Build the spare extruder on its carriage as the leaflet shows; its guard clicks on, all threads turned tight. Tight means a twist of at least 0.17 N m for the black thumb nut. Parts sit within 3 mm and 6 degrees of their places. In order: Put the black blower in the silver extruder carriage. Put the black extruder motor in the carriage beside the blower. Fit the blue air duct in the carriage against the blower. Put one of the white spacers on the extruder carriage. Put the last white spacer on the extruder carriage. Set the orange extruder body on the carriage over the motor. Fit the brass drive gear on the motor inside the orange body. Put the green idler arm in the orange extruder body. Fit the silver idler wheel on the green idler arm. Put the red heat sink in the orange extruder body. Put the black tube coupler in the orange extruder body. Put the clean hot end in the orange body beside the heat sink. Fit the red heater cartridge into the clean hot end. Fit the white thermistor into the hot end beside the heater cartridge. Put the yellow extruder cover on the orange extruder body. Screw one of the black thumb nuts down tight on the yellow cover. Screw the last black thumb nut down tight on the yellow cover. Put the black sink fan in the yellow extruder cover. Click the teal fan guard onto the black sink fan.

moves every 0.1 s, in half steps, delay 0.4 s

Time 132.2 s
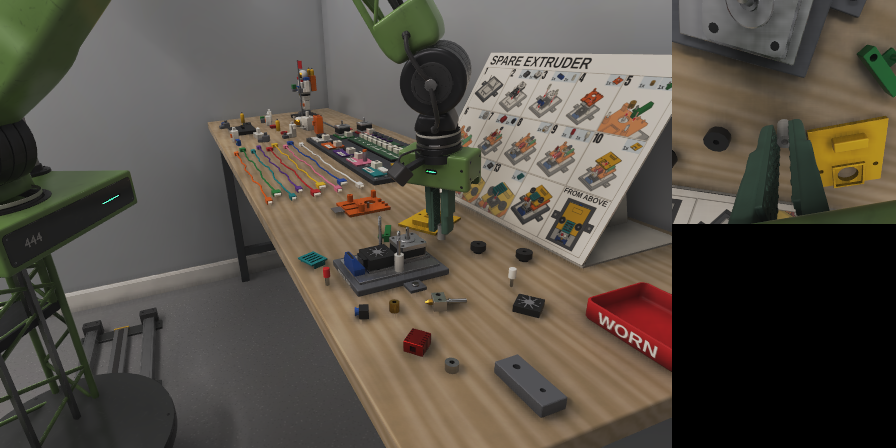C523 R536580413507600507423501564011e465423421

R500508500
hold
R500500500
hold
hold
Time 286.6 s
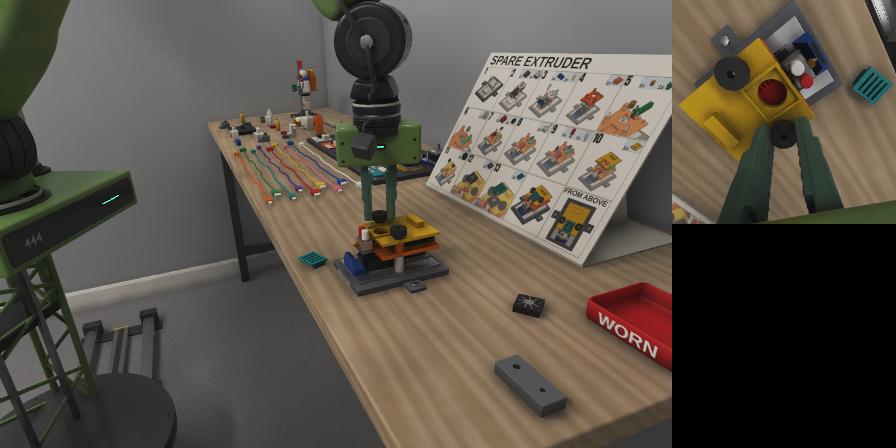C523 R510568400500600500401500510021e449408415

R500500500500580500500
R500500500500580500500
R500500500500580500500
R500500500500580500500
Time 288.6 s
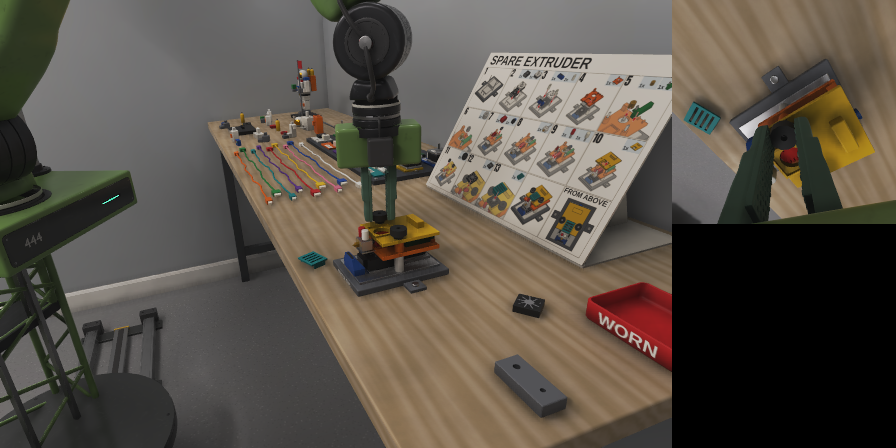C523 R510568400500600500600500494020e448408415

R498500501500580500500
R498500501500580500500
R498500501500580500500
R498500501500580500500
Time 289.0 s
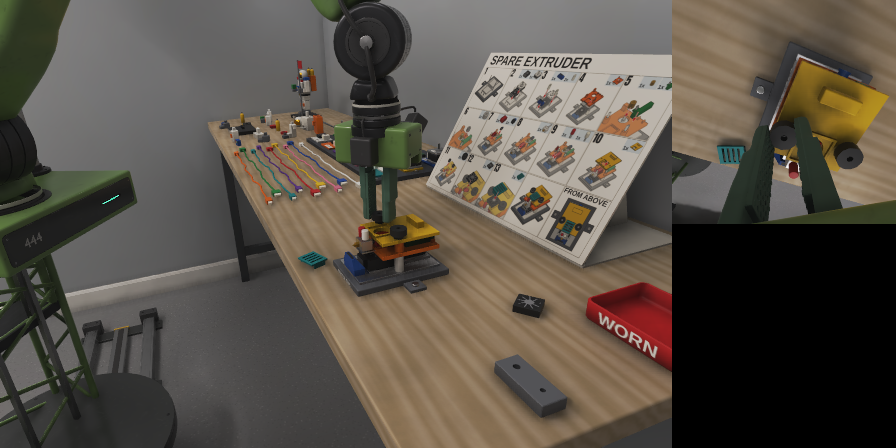C523 R510568399500600500578500437020e449408415

R498500501500566500500
R498500501500534500500
hold
hold
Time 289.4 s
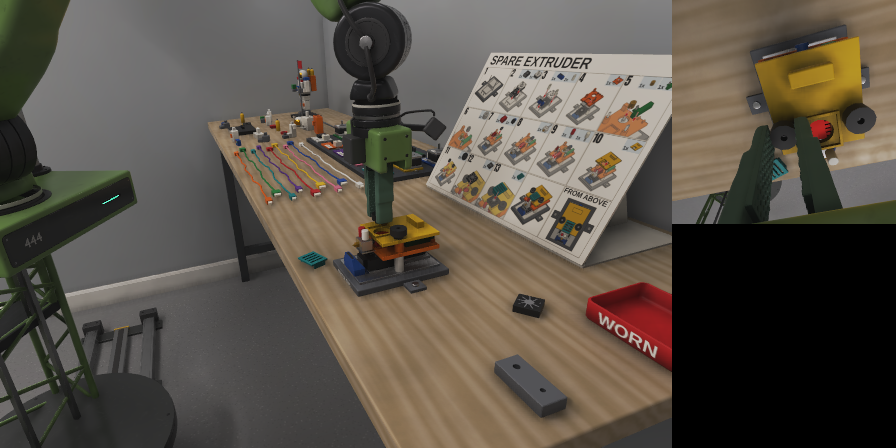C523 R510568399500600500527500404020e449408415

R500500500500500500500
hold
hold
hold
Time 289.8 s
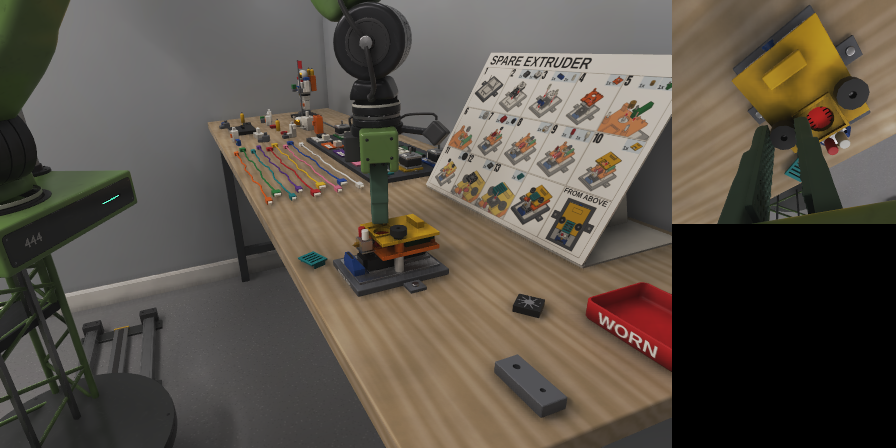C523 R510568399500600500496500400020e449408415

R498500501500470500510
R498500501500440500509
R500500500500432500500
R500500500500430500500
R500500500500426500500
R500500500500422500500
R500500500500420500500
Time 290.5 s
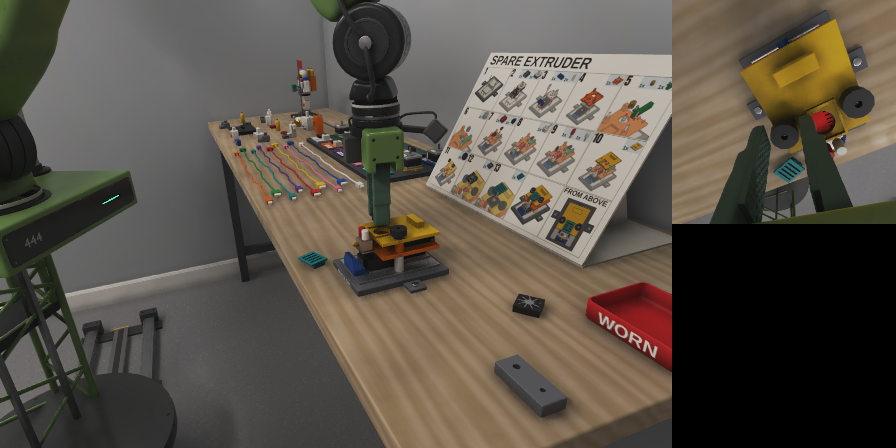C523 R510568400500600500519500402030e448408415

R500500500500420500500
R500500500500420500500
R502500499500420500500
R502500499500420500500
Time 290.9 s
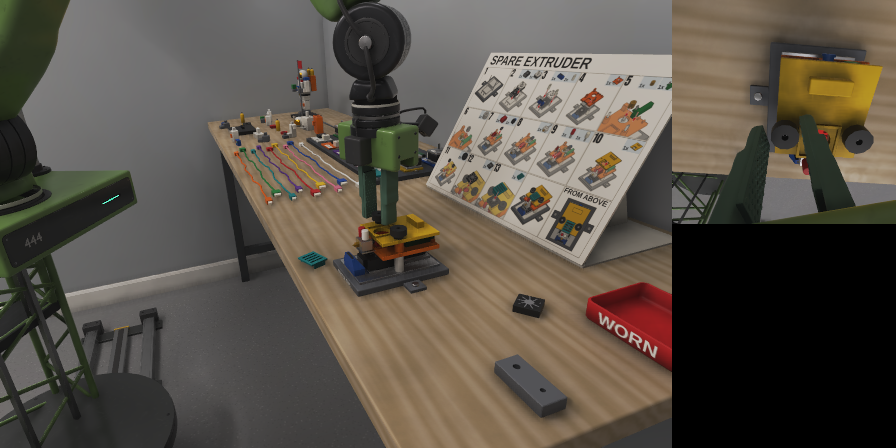C523 R510568400500600500569500427029e449408415

R500500500500420500500
R500500500500420500500
R500500500500420500500
R500500500500420500500
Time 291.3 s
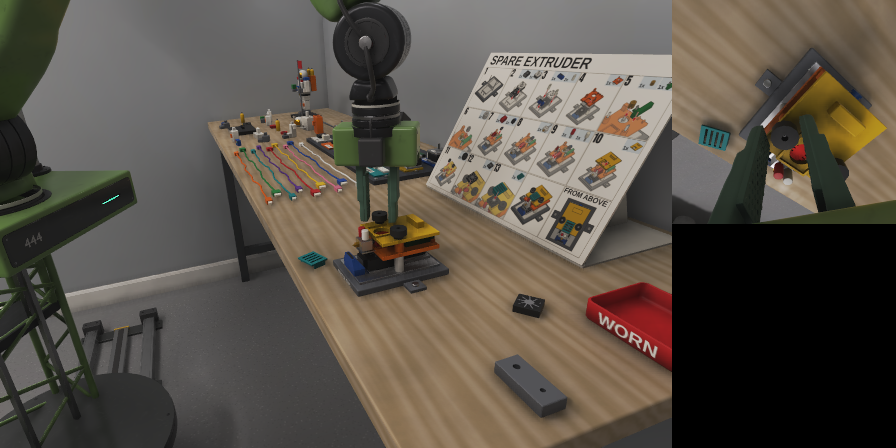C523 R510568400500600500598500481029e449408415

R500500500500418500500
R500500500500418500500
R500500500500420500500
R500500500500420500500
